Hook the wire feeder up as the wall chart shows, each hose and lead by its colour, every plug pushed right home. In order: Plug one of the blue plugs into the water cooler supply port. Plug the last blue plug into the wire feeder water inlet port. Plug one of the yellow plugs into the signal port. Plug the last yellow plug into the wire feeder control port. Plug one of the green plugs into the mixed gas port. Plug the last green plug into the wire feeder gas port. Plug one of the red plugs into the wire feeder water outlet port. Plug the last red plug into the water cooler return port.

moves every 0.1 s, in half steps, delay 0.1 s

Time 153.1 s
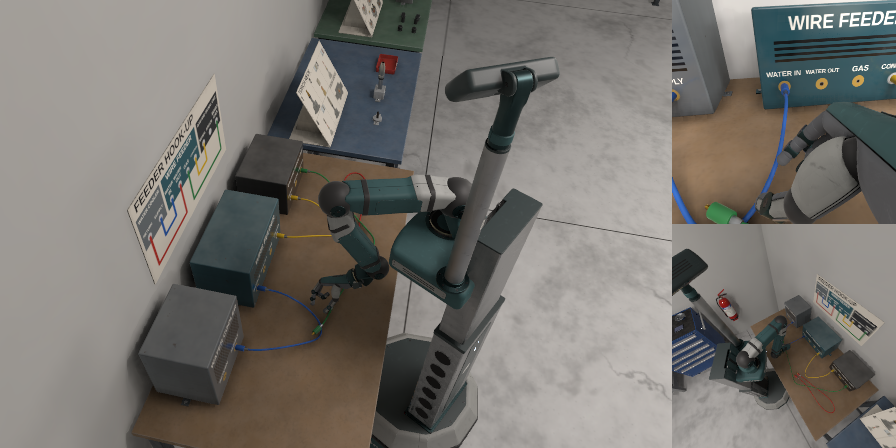C549 R497885493459573445419500559021t515522624i515572626m506544574e507769503

R497502489497498501500t501507499i501491498m500500499
R494506477495496504500t500504500i500496500m499500500
R493510462495492504500t501507499i501493499m500500499
R492512452494490503500t500499500i500502500m500500501
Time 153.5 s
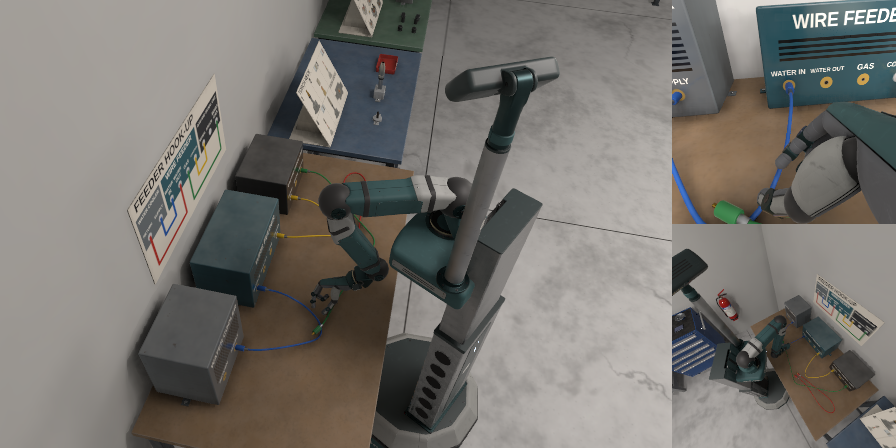C549 R496886490459571443418499557013t515527624i516567625m506544574e507771499

R493516451494490503500
R493518453494490503500i499503501
R493518462494492503500
R496518473494496503500
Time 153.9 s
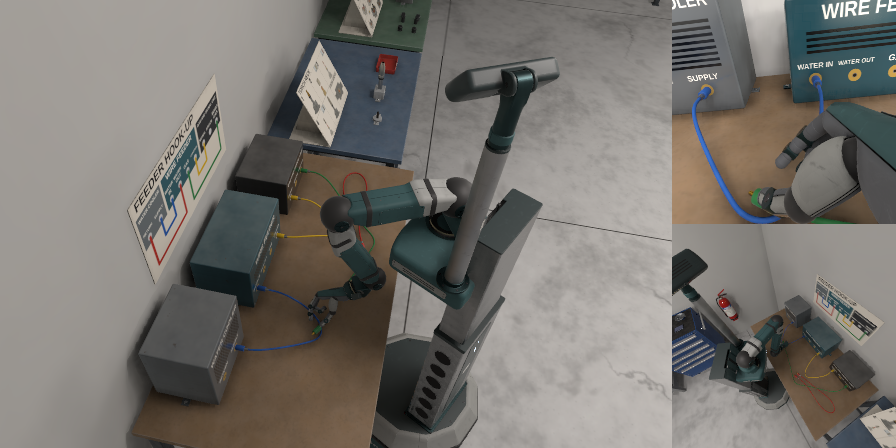C549 R495889480462567437414500551014t515526624i516568625m506544574e509775492

R497522489
R496526500
R493518505500502500500
R493510510
